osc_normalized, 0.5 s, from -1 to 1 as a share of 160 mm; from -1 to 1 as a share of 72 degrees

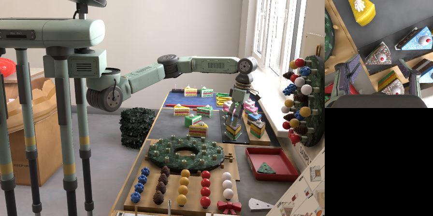R 782 72 86, -11 6 -99, 54 84 0, 94. Base. Camera 412 -1306 553, 3 96 -29, 100 -3 1

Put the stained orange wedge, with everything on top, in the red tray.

[0.000, -0.028, -0.066, 0.017, 0.033, 0.287, -0.56, 0.000, 0.000, 0.000]
